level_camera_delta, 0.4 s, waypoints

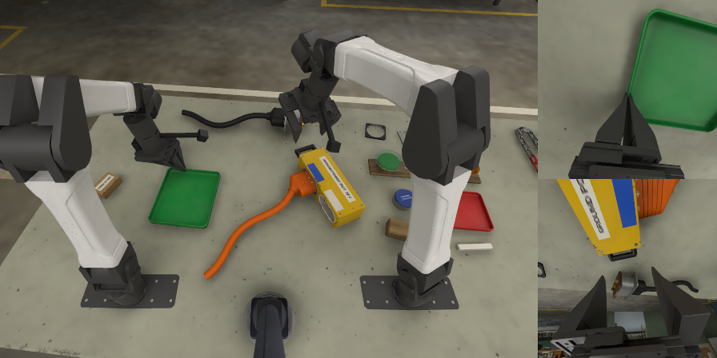R 105 525 507, -15 95 27, -92 -3 -39, 75. L -239 618 471, 9 100 -1, -11 0 -99, 2. Camera 635, 0 82 58, 100 0 0

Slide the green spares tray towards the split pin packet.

R500500500 L499500503500498500498
